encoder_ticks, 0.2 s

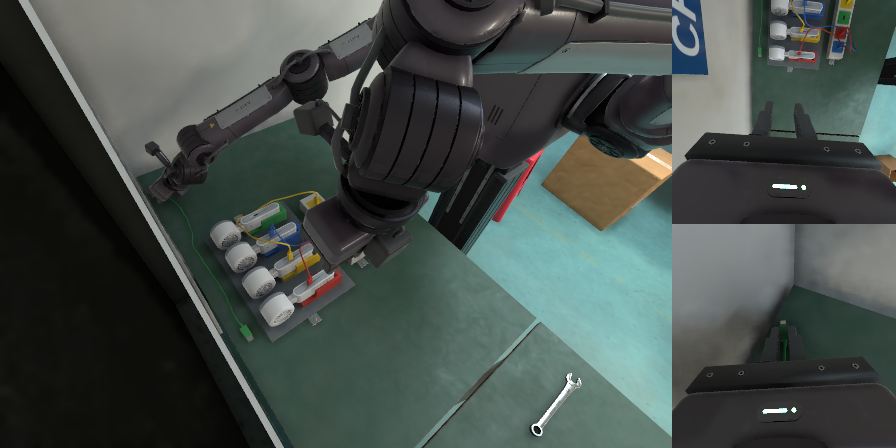R joints 68 20 -97 14 -39 -31 143, 709 -506 15, 36 -65 -67, -87 -49 0, 11. L joints 134 13 -133 61 -75 61 43, 595 136 401, 0 -22 -98, -100 0 0, 29. Torso joints 746. Base. Camera 751 287 734, -42 -45 -79, -79 61 7
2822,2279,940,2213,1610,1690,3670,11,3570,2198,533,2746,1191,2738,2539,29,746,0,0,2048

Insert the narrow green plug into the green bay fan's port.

2826,2310,957,2265,1603,1662,3669,0,3570,2198,534,2746,1191,2738,2540,29,746,0,0,2048
